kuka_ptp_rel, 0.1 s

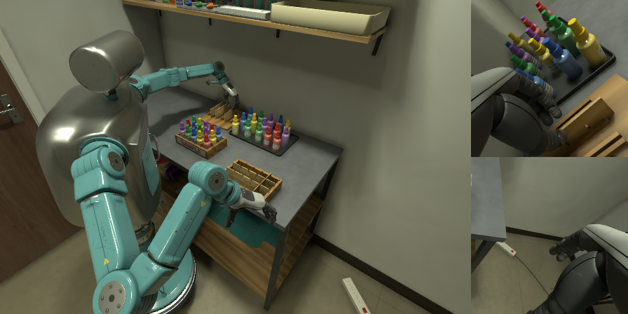R joints 33 65 -3 131 61 -95 37, 439 -348 187, 0 0 -100, 100 0 0, 96, tips 15 -12 123, 21 106 124, 4 106 125. L joints 76 64 -63 47 113 -74 -69, 538 532 87, 0 -1 -100, -71 70 -1, 15, tips 15 -32 124, 24 -61 125, 7 -62 125. Torso joints 289. Base. Camera 319 -758 752, 15 77 -62, 98 -18 1

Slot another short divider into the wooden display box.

R: PTP_REL {A1 0.07, A2 -0.03, A3 -0.08, A4 -0.03, A5 -0.03, A6 -0.02, A7 -0.01}
L: PTP_REL {A1 0.00, A2 -0.17, A3 0.02, A4 -0.40, A5 0.00, A6 -0.07, A7 -0.25}
L: GRIP(15.0)
